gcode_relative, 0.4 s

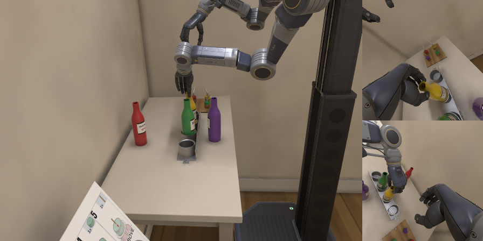R 436 -247 381, 0 0 -100, 88 47 0, 37, tips 15 21 124, 21 73 126, 4 73 125, -12 73 122, -28 75 109. L 459 -98 199, -1 -2 -100, -14 99 -2, 26, tips 15 -27 124, 21 -68 126, 4 -68 126, -12 -62 122, -28 -64 109. Base. Camera 348 1149 675, 11 -89 -44, -99 -9 -7

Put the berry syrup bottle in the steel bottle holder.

T1 G91 G1 X-11.2 Y28.5 Z-16.3 A-0.4 B-0.2 C11.9 S37.4
T2 G91 G1 X14.8 Y7.3 Z37.0 A0.7 B-0.1 C4.7 S37.7
T2 M100 (thumb) 0.1 4.4 -0.1
T2 M100 (index) 0.0 -3.0 -1.0
T2 M100 (middle) 0.0 -4.2 -0.1
T2 M100 (ring) 0.0 -8.8 0.0
T2 M100 (little) 0.0 -8.8 0.0
